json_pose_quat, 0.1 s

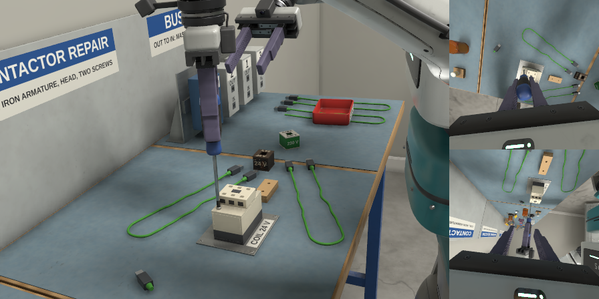R 431 -145 260, 17 89 -43, -98 19 0, 55. L 441 62 209, 0 0 -100, 22 -97 0, 29. Base. Camera 218 734 478, 27 -88 -40, -96 -26 -7
{"right": {"position": [0.431, -0.145, 0.260], "rotation": [0.413, -0.537, 0.652, 0.341], "gripper": 0.055}, "left": {"position": [0.441, 0.062, 0.209], "rotation": [0.001, -0.994, -0.113, -0.001], "gripper": 0.029}, "base": [0.000, 0.000, 0.000]}

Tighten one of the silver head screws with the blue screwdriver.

{"left": {"position": [0.441, 0.064, 0.208], "rotation": [0.001, -0.992, 0.123, -0.001], "gripper": 0.000}}
